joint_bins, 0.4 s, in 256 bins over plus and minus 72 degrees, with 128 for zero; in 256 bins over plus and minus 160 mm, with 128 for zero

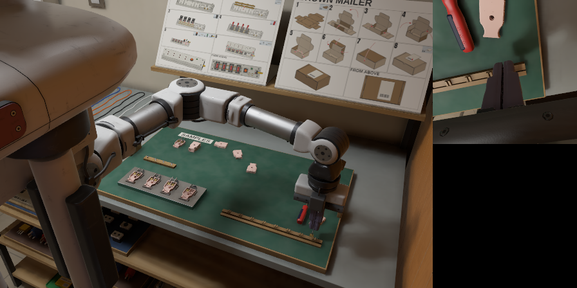R joints 2 90 93 99 91 87 79, 564 -411 860, 0 0 -100, -1 -100 0, 0. Torso joints 625. Base. Camera -130 -481 1505, 76 37 -54, 43 -90 0

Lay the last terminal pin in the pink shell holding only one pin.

108 131 126 147 126 129 129 1 128 128 128 128
